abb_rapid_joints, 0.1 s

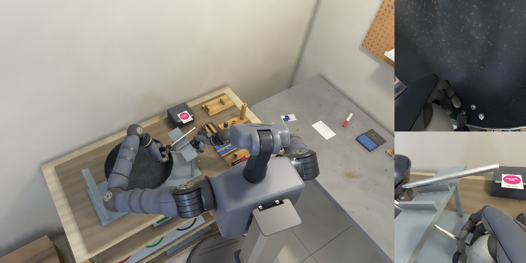R joints 45 28 -70 103 41 -46 73, 478 74 103, -23 62 -75, 97 24 -10, 0, tips 18 41 105, 19 56 107, 7 45 63, -11 43 56, -22 42 51. L joints 44 52 -43 97 104 -99 164, 459 196 182, 11 -87 -48, 70 -28 66, 4, tips 18 -33 107, 18 -60 107, 7 -43 74, -10 -40 65, -22 -39 60. Torso joints 729. Base. Camera -417 386 1478, 58 -22 -78, -33 -94 2
T_ROB_R: MoveAbsJ [44.9,27.7,-70.4,103.1,41.5,-46.2,72.8], vmax, fine, tool0;
T_ROB_R: g_MoveTo 0.0;
T_ROB_R: Set_thumb [17.5,41.5,105.2];
T_ROB_R: Set_index [18.7,55.6,107.4];
T_ROB_R: Set_middle [6.9,44.9,62.9];
T_ROB_R: Set_ring [-10.5,43.2,56.3];
T_ROB_R: Set_little [-22.1,42.0,51.2];
T_ROB_L: MoveAbsJ [44.2,51.8,-42.9,97.5,103.6,-98.6,163.6], vmax, fine, tool0;
T_ROB_L: g_MoveTo 3.9;
T_ROB_L: Set_thumb [17.7,-32.9,106.7];
T_ROB_L: Set_index [18.1,-60.4,107.4];
T_ROB_L: Set_middle [6.5,-43.3,73.7];
T_ROB_L: Set_ring [-9.9,-39.9,65.3];
T_ROB_L: Set_little [-21.7,-39.0,59.7];
Set_torso [729.1];
Set_base [0.0,0.0,0.0];

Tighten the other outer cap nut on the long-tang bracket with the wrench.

T_ROB_R: MoveAbsJ [31.3,25.6,-63.2,108.9,12.4,-45.2,80.4], vmax, fine, tool0;
T_ROB_R: Set_thumb [20.8,64.3,89.2];
T_ROB_R: Set_index [27.7,25.5,74.4];
T_ROB_R: Set_ring [-9.9,42.5,55.8];
T_ROB_R: Set_little [-21.7,42.1,51.2];
T_ROB_L: MoveAbsJ [44.1,52.0,-42.8,97.8,103.5,-98.5,163.6], vmax, fine, tool0;
T_ROB_L: g_MoveTo 3.6;
T_ROB_L: Set_thumb [17.8,-33.0,106.7];
T_ROB_L: Set_index [18.7,-59.4,107.4];
T_ROB_L: Set_middle [6.5,-43.9,74.4];
T_ROB_L: Set_ring [-9.9,-40.1,65.3];
T_ROB_L: Set_little [-21.5,-39.1,59.9];
